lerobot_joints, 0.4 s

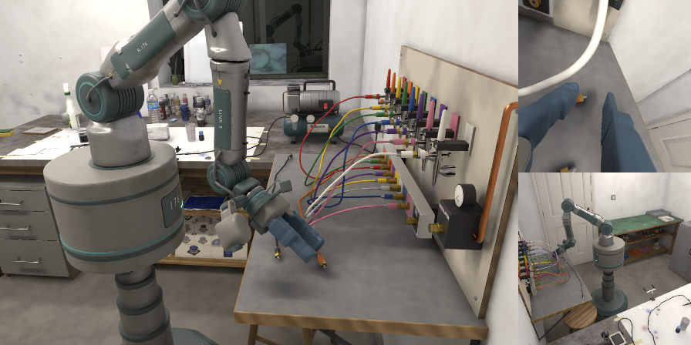R joints 23 52 133 7 -63 168, 539 -243 901, 73 -43 -53, -40 -90 18, 41. Torso joints 266. Base. Camera 543 -916 1363, -14 91 -38, 99 13 -4
{"j1.pos": 22.6, "j2.pos": 52.0, "j3.pos": 132.9, "j4.pos": 7.4, "j5.pos": -63.2, "j6.pos": 168.3, "grip.pos": 46, "t1.pos": 265.5, "forward.pos": 0.0, "left.pos": 0.0, "turn_left.pos": 0.0}

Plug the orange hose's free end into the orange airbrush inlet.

{"j1.pos": 19.4, "j2.pos": 52.6, "j3.pos": 133.0, "j4.pos": 10.1, "j5.pos": -63.9, "j6.pos": 169.0, "grip.pos": 58, "t1.pos": 265.6, "forward.pos": 0.2, "left.pos": 0.1, "turn_left.pos": 0.0}
